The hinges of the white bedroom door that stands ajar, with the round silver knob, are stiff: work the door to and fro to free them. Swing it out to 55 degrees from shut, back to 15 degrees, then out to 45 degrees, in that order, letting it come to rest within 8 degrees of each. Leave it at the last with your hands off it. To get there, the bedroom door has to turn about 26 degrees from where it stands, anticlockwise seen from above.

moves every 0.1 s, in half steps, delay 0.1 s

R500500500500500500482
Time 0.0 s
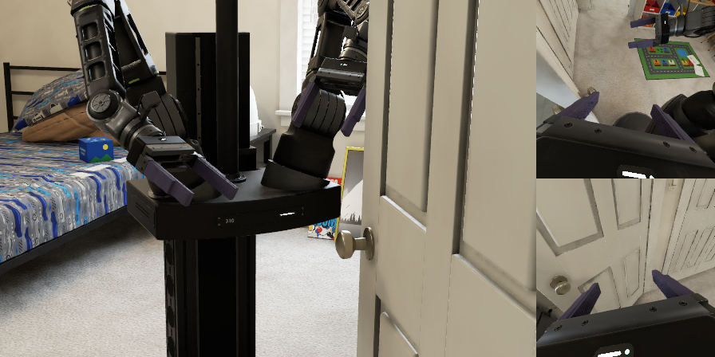C513 R478576539573544447446487417110e410488634 L525558608456576452423495563110e543496723

R505500503500498500500 L500494504
R514500507501496503500 L500488509
R528504516503490508500 L500476518
R540508522504484511500 L499464529
R548512528505480512500 L502452537
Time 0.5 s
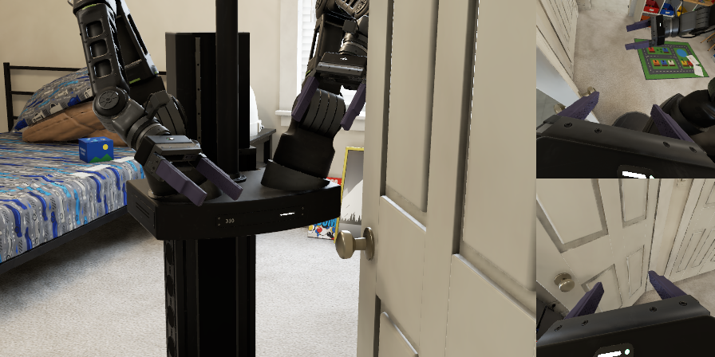C513 R482576541574547452452486413092e410488634 L525554611456576452422495563110e542497725

R555516538506476514500 L501442543
R553520542506472519500 L501444543
R548524544508472520500 L501452538
R546526543509474518500 L500464527
R545532545509474518500 L499478515
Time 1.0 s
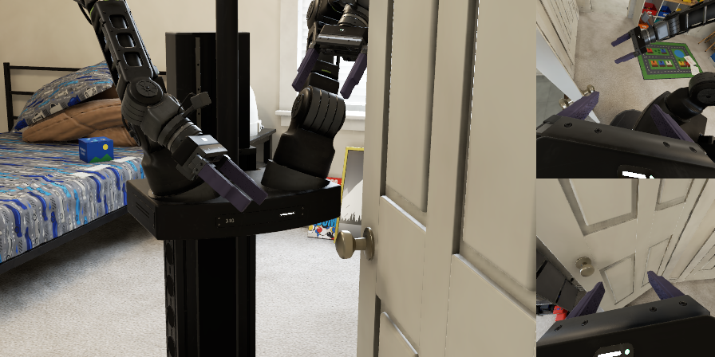C513 R496582552574561473476487404092e413488628 L525540621457576452422495563110e536503734

R545534545508472520500 L501488507
R544536546508474520500 L501496503
R550540547509474518500
R557542546511474519500
R557538542509478518500
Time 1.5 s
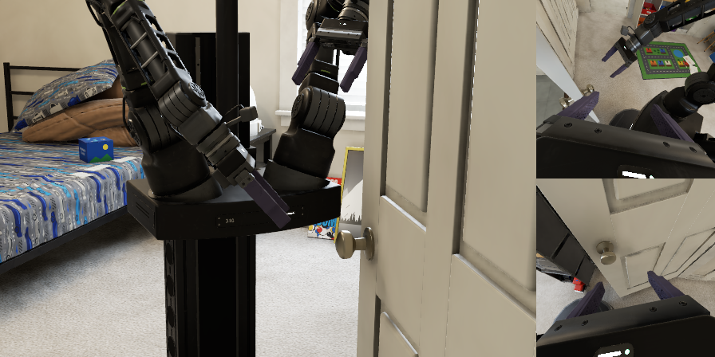C513 R510593564566576497503494400092e421488617 L525538623456576452422495563110e536504735

R553532533506482514500
R539522524505488509500
R524512514504494506500
R512506508501496503500
R504502504
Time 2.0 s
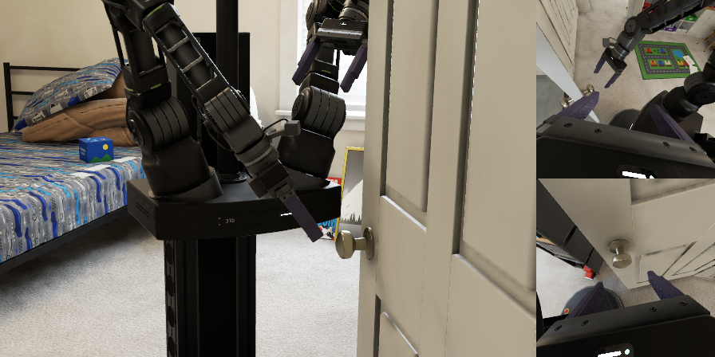C513 R521599571556582509516500401092e432490607 L526538623456576452423495563110e536504735

hold
hold
hold
hold
R498498499
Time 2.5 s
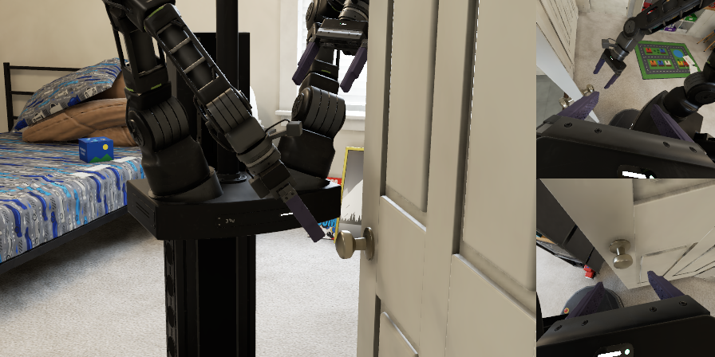C513 R522600572557582509517500401092e432490606 L526538623456576452423495563110e536504735

hold
hold
R499500502500500500488
R507504504
R518510504
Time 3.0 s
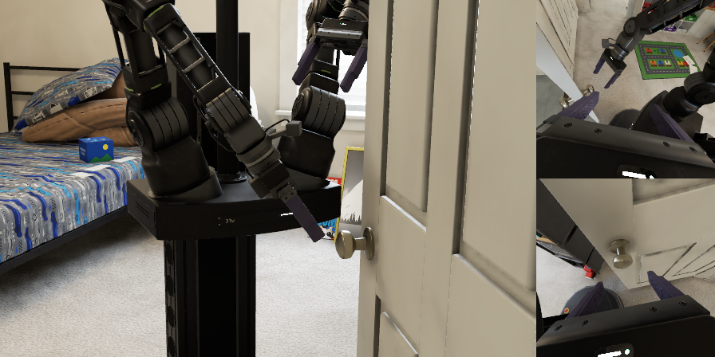C513 R522600571557582509517500401092e432490606 L526538623456576452423495563110e536504735

R533518505
R545526509
R553532510
R553532510
R547528510
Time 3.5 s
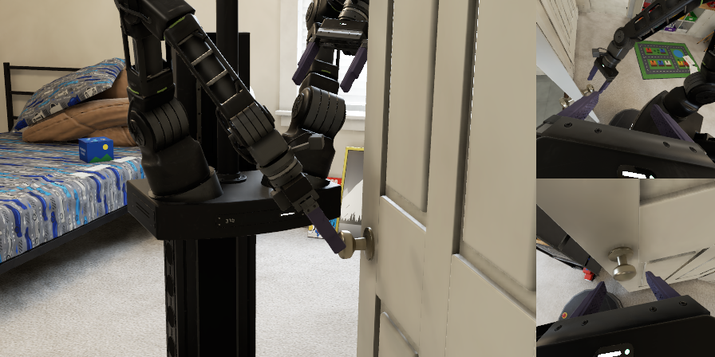C513 R533607573556582510517500401080e440493600 L526538623456576452423495563110e536504735

R537522507500500500460
R522514504500500500460
R513508504499500497460
R506502501499500497460
R500500500500500500460
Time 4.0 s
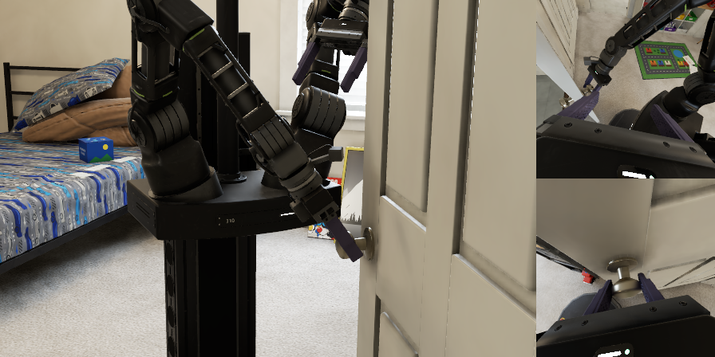C513 R541611575557582510517500401052e448496595 L526538623456576452423495563110e536504735

R499500502500500500490
R499500502500500500490
R499500502500500500490
hold
hold
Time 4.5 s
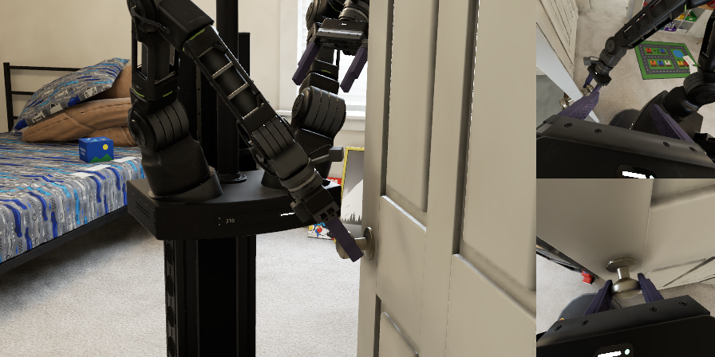C513 R541611575557582509517500401052e448497595 L526538623456576452423495563110e536504735

hold
hold
R487500498500498500500
R473498496500496500500
R452498489500492500500
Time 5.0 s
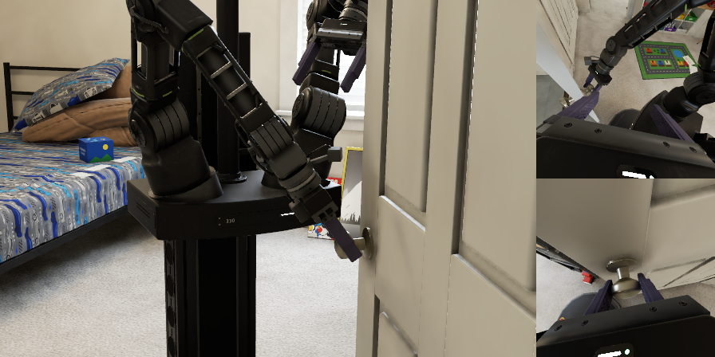C513 R539611574557582510518500402052e447496595 L526538623456576452423495563110e536504735

R434498485500490500500
R416498476500486500500
R405498471500484500500
R401498466500484500500
R401498462499486502500
